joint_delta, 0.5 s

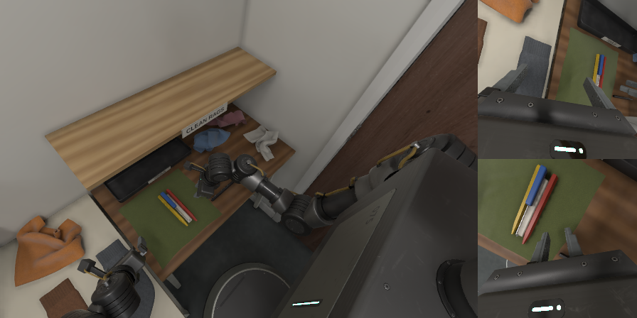R joints 14 -8 -6 90 -44 -85 10, 527 -77 69, 29 20 -93, 65 -76 4, 30. L joints 23 46 -49 116 -40 -53 107, 494 232 119, 58 -21 -79, 0 -97 26, 110. Torso joints 865. Camera 224 172 868, 30 -49 -82, -73 -67 13

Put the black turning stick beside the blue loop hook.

R538520518466264516702500 L499500500500502500499500
